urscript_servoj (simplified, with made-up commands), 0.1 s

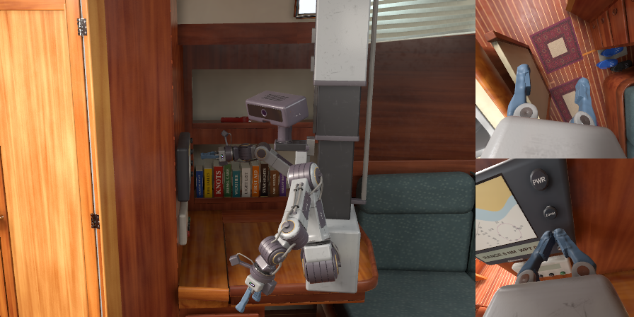R joints 135 80 78 78 38 -12 90, 511 -482 1193, 98 17 -9, 17 -99 0, 0. L joints 170 -18 -72 144 -50 -36 117, 238 345 996, 37 -9 -93, -43 -90 -9, 72. Torso joints 544. Base. Camera 105 1736 1777, 11 -96 -26, -99 -12 0
right: servoj([2.3490, 1.3894, 1.3594, 1.3607, 0.6557, -0.2171, 1.5650])
right: rq_move(255)
left: servoj([2.9602, -0.3227, -1.2567, 2.5096, -0.8647, -0.6359, 2.0361])
left: rq_move(0)
set_torso([0.544])
set_base([0.000, 0.000, 0.0000])

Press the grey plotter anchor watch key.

right: servoj([2.2274, 1.4913, 1.2849, 1.4847, 0.4559, -0.1923, 1.5722])
right: rq_move(254)
left: servoj([2.9600, -0.3220, -1.2564, 2.5097, -0.8650, -0.6349, 2.0361])
set_base([0.000, 0.000, -0.0003])
